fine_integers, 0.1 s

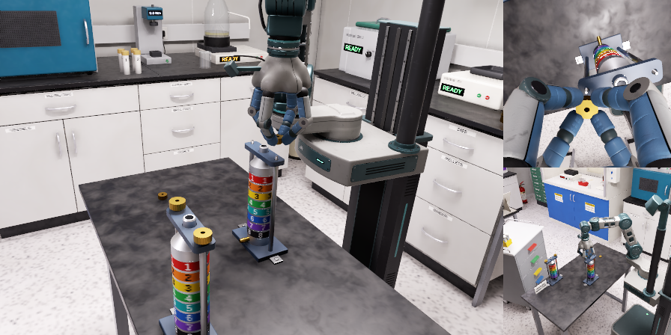R 433 311 290, 0 0 -100, -83 -56 0, 20, tips 0 -19 155, 19 0 155, 0 19 154, -20 0 154. Base. Camera 801 999 573, -38 -83 -42, -92 40 4
43329,31142,28953,-27718,14751,33,1976,0,-1941,15475,1916,0,15472,0,1934,15445,-1957,0,15431,0,0,0

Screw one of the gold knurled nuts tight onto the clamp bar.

43333,31154,28542,-27716,14752,34,482,0,-713,14858,-279,0,14162,0,-163,14247,135,0,14235,17,0,-4
